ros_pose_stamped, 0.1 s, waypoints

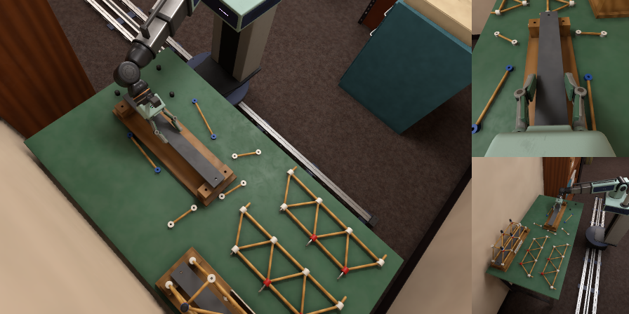R 647 379 84, 1 84 -55, 100 -1 0, 51. Base. Camera 908 766 1012, -35 -18 -92, -68 72 12
pose: {position: {x: 0.6472, y: 0.3793, z: 0.0836}, orientation: {x: -0.624, y: -0.620, z: -0.338, w: 0.335}}
gripper: {position: 0.0512}
base: {forward: 0.0000, left: 0.0000, turn_left: 0.000}

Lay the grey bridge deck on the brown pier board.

pose: {position: {x: 0.6472, y: 0.3794, z: 0.0774}, orientation: {x: -0.622, y: -0.622, z: -0.337, w: 0.337}}
gripper: {position: 0.0415}
